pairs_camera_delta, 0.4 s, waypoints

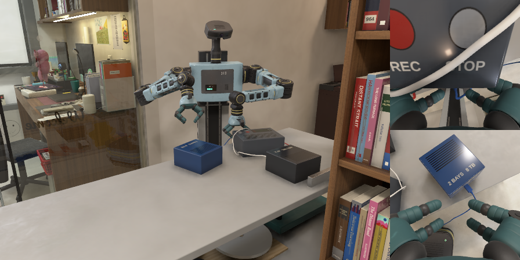R -22 -32 1457, 10 97 -22, -98 7 -16, 40, tips 19 -28 112, 19 28 112, -19 28 112, -19 -28 112. L 219 48 1611, 2 96 29, -98 8 -17, 35, tips 19 25 109, 19 -26 110, -19 -25 109, -19 26 110. Base. Camera 559, -2 -95 -30

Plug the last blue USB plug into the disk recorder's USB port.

R: position x=+0 y=+1 z=-1 rotation rx=+0.1 ry=+0.0 rz=+0.0 grip=+1 thumb thumb_x=+0 thumb_y=+0 thumb_z=+0 index index_x=+0 index_y=+0 index_z=-1 middle middle_x=+0 middle_y=+0 middle_z=+0 ring ring_x=+0 ring_y=+0 ring_z=+0 | L: position x=-3 y=-35 z=+5 rotation rx=+0.6 ry=+0.6 rz=+0.5 grip=+1 thumb thumb_x=+0 thumb_y=-1 thumb_z=+0 index index_x=+0 index_y=+0 index_z=+0 middle middle_x=+0 middle_y=-1 middle_z=+0 ring ring_x=+0 ring_y=+1 ring_z=-1 | base forward=+0 left=+0 turn_left=+0.0
